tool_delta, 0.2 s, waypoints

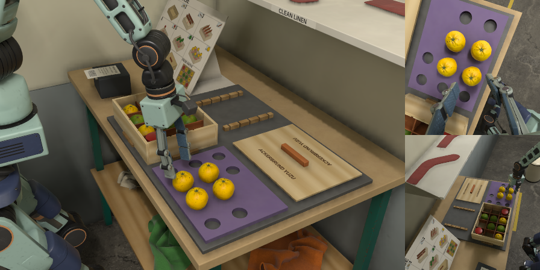R -60 600 825, 15 99 -1, -44 6 -90, 63. Base. Camera 700, 0 54 84, 100 0 0

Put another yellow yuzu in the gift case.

R496498522500500499500 B500500500
